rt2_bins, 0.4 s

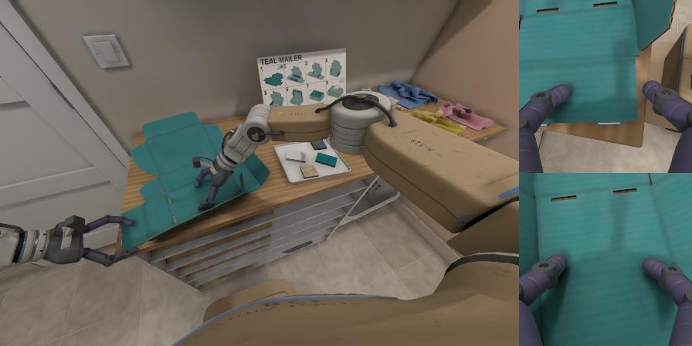R 449 76 17, -4 67 -74, 100 6 1, 72, tips 0 -45 146, 0 43 147. L 367 266 15, 23 -64 -74, -96 -26 -7, 68, tips 0 44 146, 0 -41 147. Base. Camera 98 -20 481, 63 -19 -76, -28 -96 0

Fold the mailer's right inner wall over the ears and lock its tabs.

0 128 128 128 128 128 128 110 128 128 128 128 128 129 148 133 128 128 127 103 113 128 128 128 128 128 128 128 128 128
